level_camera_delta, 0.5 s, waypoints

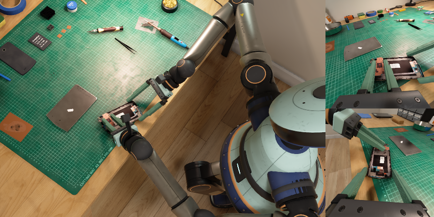R 44 1455 735, -71 56 -43, -52 0 85, 74. L -48 1436 679, -47 55 69, 83 3 55, 22. Camera 2222, 8 89 45, 100 -9 0

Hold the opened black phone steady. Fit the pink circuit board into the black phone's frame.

R500504500500502500489 L506502504501501499494
